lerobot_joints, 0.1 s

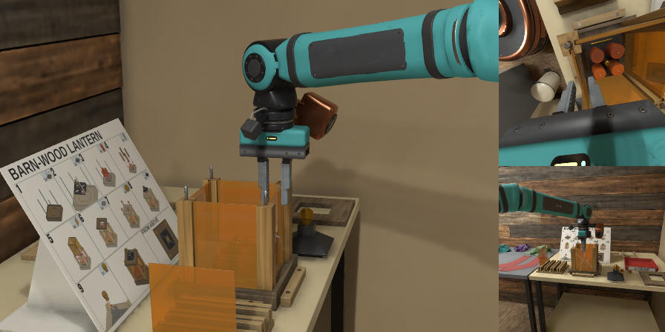R joints 23 0 99 0 81 57, 606 -233 170, 0 0 -100, 99 17 0, 24. Camera 160 847 518, 40 -88 -24, -91 -41 -2
{"j1.pos": 23.1, "j2.pos": -0.4, "j3.pos": 99.1, "j4.pos": -0.1, "j5.pos": 81.0, "j6.pos": 57.3, "grip.pos": 22}

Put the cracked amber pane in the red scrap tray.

{"j1.pos": 23.1, "j2.pos": -0.4, "j3.pos": 99.1, "j4.pos": -0.1, "j5.pos": 81.0, "j6.pos": 57.3, "grip.pos": 0}
